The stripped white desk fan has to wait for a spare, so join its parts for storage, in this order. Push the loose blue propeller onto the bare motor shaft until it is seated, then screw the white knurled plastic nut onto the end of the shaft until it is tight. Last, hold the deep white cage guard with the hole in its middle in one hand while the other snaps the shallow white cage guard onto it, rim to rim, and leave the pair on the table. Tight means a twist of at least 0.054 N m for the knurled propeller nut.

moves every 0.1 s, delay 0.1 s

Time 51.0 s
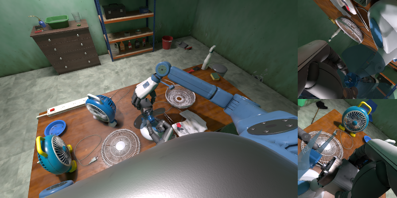C550 R494661378500600500409500459069t522524677i529615678m506614678r483609673l461611655e612615340 L507664350447494585419472448021t522463677i521405679m509436589r486439579l469441573e411651252

hold
L497498502
L498498502
L500497501
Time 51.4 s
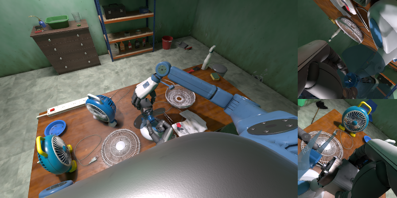C550 R494661379500600500409500459069t521524677i529615678m506614678r483609673l461611655e612615340 L507664350447494585419472448021t521463677i521405679m509436589r486439579l469441573e411651252

L499497500
L498498500
L497498501
hold
L497498502
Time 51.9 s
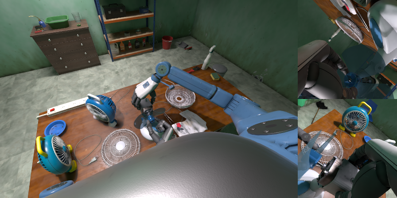C550 R494661378500600500409500459069t521524677i529615678m506614678r483610673l461611655e612615340 L507664350447494585419472448021t521463677i521405679m509436589r486439579l469441573e411652252

L498498502
L500498501
Rt500530494r500496500 L499498500
L498498501
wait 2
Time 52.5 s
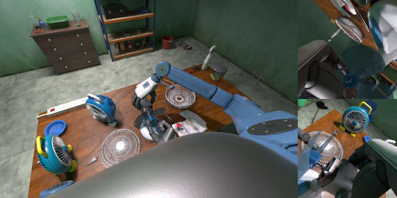C550 R494661378500600500409500459069t521524677i529615678m506614678r482610673l461611655e612615340 L507664350447494585419472448021t521463677i521405679m509436589r486439579l469441573e411652252

hold
L499498501
L501499501
hold
L501498500
L501499499
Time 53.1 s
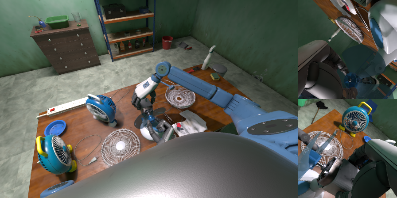C550 R494661378500600500409500458069t520524677i529614678m506614678r482610673l461611655e613615340 L507664350447494585419472448022t521464677i521405678m509436589r486439579l469441573e412652252

L501500500
L501501499
L501500498
Rt503530494r500495499 L499499498
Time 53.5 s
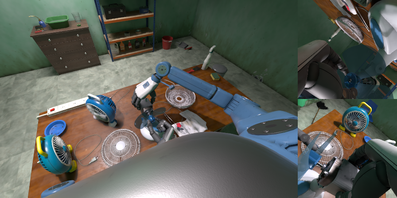C550 R494661378500600500409500458069t520524677i530614678m506614678r482610673l461611655e613615340 L508664350447494585420472447022t520464677i521406678m509436589r486439579l469441573e413652252

L499498500
L498499501
L498499502
hold
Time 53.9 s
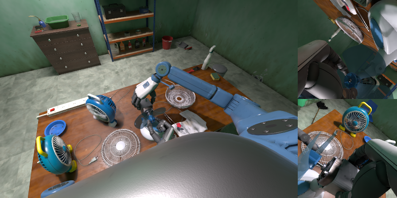C550 R494661379500600500409500458069t521524677i529614678m506614678r482610673l461611655e613615340 L508664350447494585419472448022t520464677i521406678m509436589r486439579l469441573e412652252

L499500501
L499502500
L498500500
hold
hold
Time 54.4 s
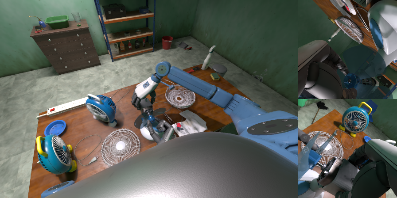C550 R494661379500600500409500458069t521524677i529614678m506614678r482610673l461611655e612615340 L508664350447494585419472447022t519464677i521406678m509436589r486439579l469441573e412652252

L498499501
hold
L498501500
L498502499
L498502499
L498502499
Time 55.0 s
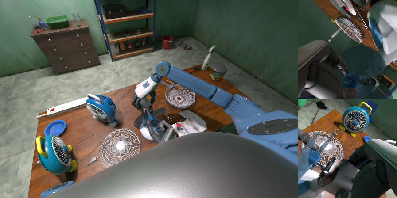C550 R494661379500600500409500458069t521524677i529614678m506614678r482609673l461611655e612615340 L507665350447494585419473448022t518464677i521406678m509436589r486439579l469441573e412652252

L498501498
L498500499t504486497i502512497
L498499500
hold
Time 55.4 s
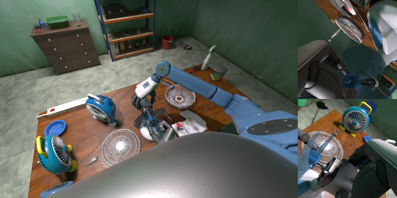C550 R494661378500600500409500459069t521524677i529615678m506614678r482609673l461611655e612615340 L507665350447494585419472448022t518464676i521406678m509436589r486439579l469441573e412652251

L498499501
hold
hold
hold
L499499499502500496500
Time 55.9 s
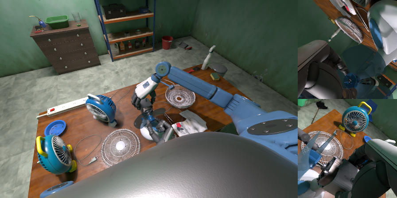C550 R494661379500600500409500459069t521523677i529615678m506614678r482609673l461611655e612615340 L507664350447494585419472448022t520464677i521406678m509436589r486439579l469441573e412652251

L499499499504500491500
L498499499506500487500
L498498498507500484500
L498498498507500482500
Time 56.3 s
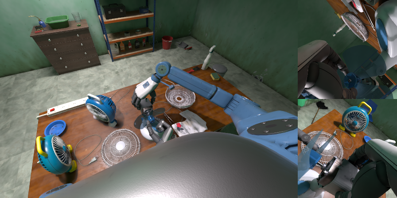C550 R494661378500600500409500459069t521523677i529615678m506614677r482609673l461611655e612615340 L507664350446497584416490446022t520464676i521406678m509436589r486439579l469441573e411653248

L498498498508500482500e497500496
L498498498508500483500
L498498498508500483500
L498498498507500485500
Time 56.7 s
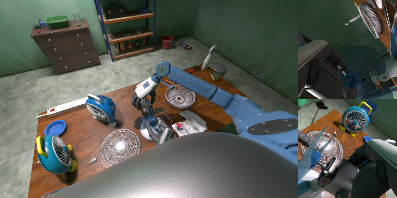C550 R494661378500600500409500459069t522523677i529615678m506614677r482609673l461611655e613615340 L507664350446502584417513446022t521464676i521406678m509436589r486439579l469441573e410653246

L498498498505500489500
L499499499503500494500
L499499499
hold
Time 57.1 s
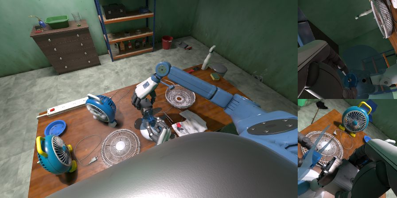C550 R494661378500600500409500459069t522523677i529615678m506614677r482609673l461611655e613615340 L506664350447504585419528448022t521464676i521405678m509436589r486439579l469441573e410654245

hold
Rt500515498i500490499m500494499r500498500 L500499497
Rt500499500i500499500m500499500r500499500 L501499495
Ri500501500m500501500r500501500l500501500 L502499492
L503499490
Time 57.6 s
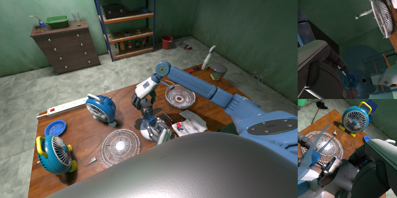C550 R494661378500600500409500459072t522522677i529615678m505614678r482609673l461611655e613615340 L507664349447504584419528448022t521464676i521405678m509436589r486439579l469441573e411654244

Rt500501500i500501500m500501500r500502500l500502500 L503499489
Rt500499500i500501500m500501500r500502500l500502500 L503499490
Rt500495500i500505500m500505500r500506500l500506500 L502499491e501501501
Rt500488500i500509500m500510500r500511500l500512500 L502499493
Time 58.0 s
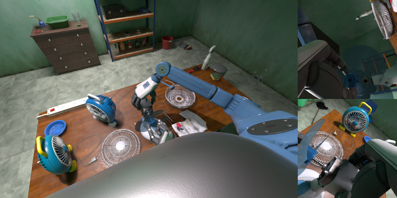C550 R495661378500600500409500458075t521521677i529617678m505616678r482611673l461613655e613615340 L508664345447504584419528448022t521464676i521405678m509436589r486439579l469441573e411655242

Ri501509500r500512500l501509500
R499498499t500493500i501504500m500505500
Rt500498500i500499500m501500500l501501500
Rm500498500
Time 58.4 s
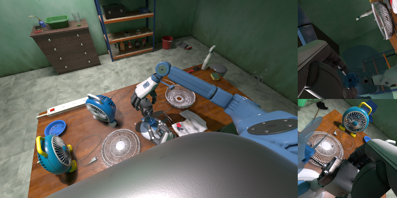C550 R494661378500600500409500458095t521509677i530626678m505625678r482624673l461624655e612615340 L508664344447504584419528448022t521464676i521405678m509436589r486439579l469441573e411655243

Ri500498500l500501500 L500499498501500499500
Rm500499500l499502500 L499498498503500493500
Ri500499500 L499498498505500487500
L498498498507500483500
L498498498507500484500
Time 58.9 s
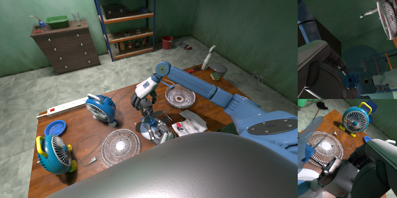C550 R494661378500600500409500458093t521509677i530624678m506623678r482624673l461627655e612615340 L508664344447506585422537449022t521464676i521405678m509436589r486439579l469441573e412655242

L498498499505500490500
hold
hold
hold
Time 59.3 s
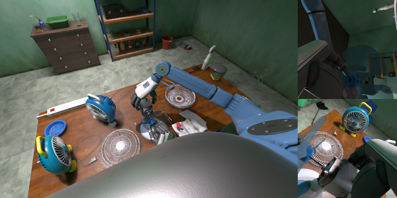C550 R494661378500600500409500458093t521509677i530623678m506623678r482624673l460626655e612615340 L508664344448509585429552452022t521464676i521405678m509436589r486439579l469441573e413656241

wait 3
L499499498
hold
hold
L499499499
L499499499501500499500
L499499499502500496500
L499498498503500493500
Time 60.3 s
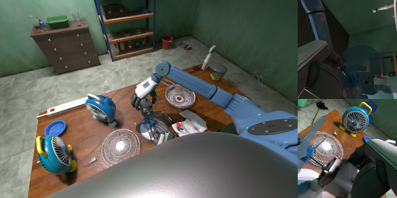C550 R494661378500600500409500458093t521509677i530623678m506623678r482624673l460626655e612615340 L508664344448508585430553452022t521464676i521405678m509436589r486439579l469441573e413656241

L499498498504500489500e504500504
L498498498506500487500
L498498498507499486500
L498499498506499486500
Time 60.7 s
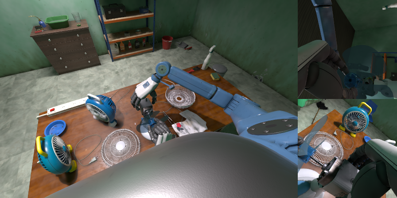C550 R494661378500600500409500458093t521509677i530623678m506623678r482624673l460626655e612615340 L507663344450511586437564456022t521464676i521405678m509436589r486439579l469441573e414656242

L499499498505500487500
L499499498504500490500
hold
L499498499501499499500
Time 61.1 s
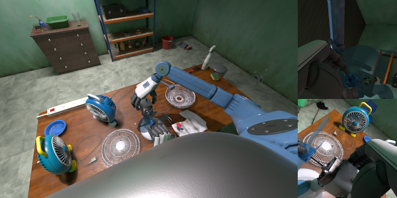C550 R494661378500600500409500458093t521509677i530623678m506623678r482624673l460626655e612615340 L507664343452513587451578461022t521464676i521405678m509436589r486439579l469441573e416657241

hold
hold
hold
L499499500500500502500
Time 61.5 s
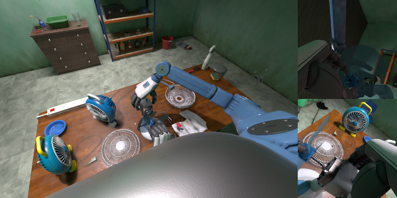C550 R494661378500600500409500458093t521509677i530623678m506623678r482624673l460626655e612615340 L507664344451513586451578461022t521464676i521405678m509436589r486439579l469441573e417657241

L499499501499500503500
L498499503498500504500
L498499504498500504500
L497499504
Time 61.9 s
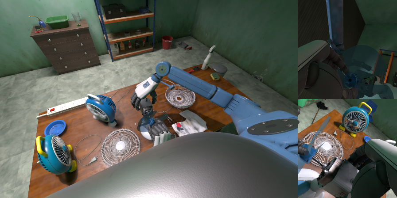C550 R494661378500600500409500458093t521509677i530623678m506623678r482624673l460626655e612615340 L506664345451513586447574459022t521464676i521405678m509436589r486439579l469441573e416656242

L497499504
L497499504
L497499504
L497499504
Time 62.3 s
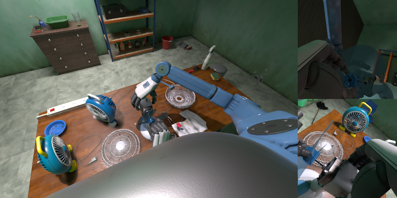C550 R494661378500600500409500458093t521509677i530623678m506623678r482624673l460626655e612615340 L506664347451512586447574459022t521464676i521405678m509436589r486439579l469441573e415656242

L497499505
L497499505
L497499505e498497507
L497499504
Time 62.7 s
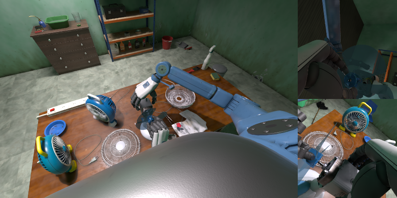C550 R494661378500600500409500458093t521509677i530623678m506623678r482624673l460626655e612615340 L505664349451513586447574459022t521464676i521405678m509436589r486439579l469441573e415656243

L500499498
hold
hold
hold
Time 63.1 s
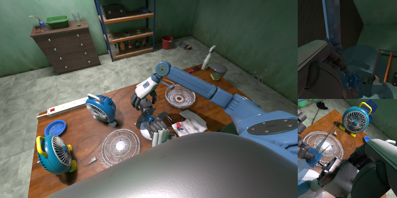C550 R494661378500600500409500458093t521509677i530623678m506623678r482624673l460626655e612615340 L505664349451513586447574459022t521464676i521405678m509436589r486439579l469441573e415655244

L499499499
hold
Rt500501500i500499500m500499500r500499500l500501500
Rt500504500i500495500m500495500r500496500l501497500
Rt500508500i500492500m500492500r500492500l500494500
Rt500510500i500490500m500490500r500490500l500492499
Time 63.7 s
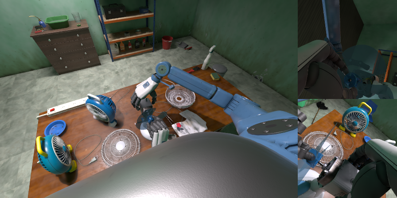C550 R494661378500600500409500458088t521511677i530620678m506620678r482622673l462622656e612615340 L505664349451513586447574459022t521464676i521405678m509436589r486439579l469441573e415655244

Rt500511500i500489500m500489500r500489500
Rt500510500i501500500m500489500r500489500l500495499
Rt500498500i500499500m500501500r500495500l500495500
Rt500509499i500495499m500499499
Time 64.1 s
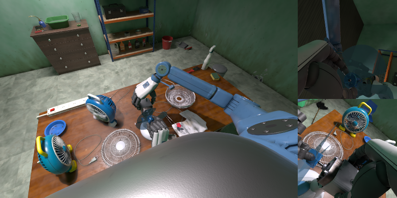C550 R494661378500600500409500458073t522519677i530615678m506612678r482608673l461614655e612615340 L505664349451512586447574459022t521464676i521405678m509436589r486439579l469441573e415655244

Rt501521497i499487499m500496499
Rt502531494i499483498m500491498
Rt502529495
Rt502531495i500480498m500488498r500498500l500497500
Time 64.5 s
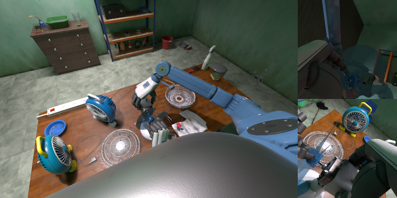C550 R494661378500600500409500458070t521522676i529614678m506612678r482609673l461612655e612615340 L505664349451512586447574459022t521464676i521405678m509436589r486439579l469441573e415655244

Rr501497500
Rt502530494r501495499l500497500
Rr501495499
hold
L499499500
hold
L498499501
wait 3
L498499502
L498499502501500499500
L498499501501500498500
